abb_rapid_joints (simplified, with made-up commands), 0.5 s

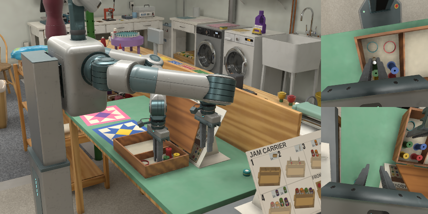R joints 89 55 -110 118 -101 72 -115, 510 -296 143, 0 0 -100, 0 100 0, 39. L joints 78 -8 -115 106 71 -73 120, 351 -140 51, 0 1 -100, 0 100 1, 17. Torso joints 807. Base. Camera -477 -1597 913, 47 81 -34, 87 -50 0
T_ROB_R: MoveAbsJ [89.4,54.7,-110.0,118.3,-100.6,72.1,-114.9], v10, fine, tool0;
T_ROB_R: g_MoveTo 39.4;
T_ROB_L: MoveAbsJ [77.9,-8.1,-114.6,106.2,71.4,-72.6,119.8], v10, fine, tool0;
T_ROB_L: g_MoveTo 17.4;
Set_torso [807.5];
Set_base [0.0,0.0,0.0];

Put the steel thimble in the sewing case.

T_ROB_L: MoveAbsJ [75.4,-8.3,-116.4,103.9,69.0,-71.4,119.0], v60, fine, tool0;
T_ROB_L: g_MoveTo 13.0;
Set_base [-0.1,0.1,0.0];
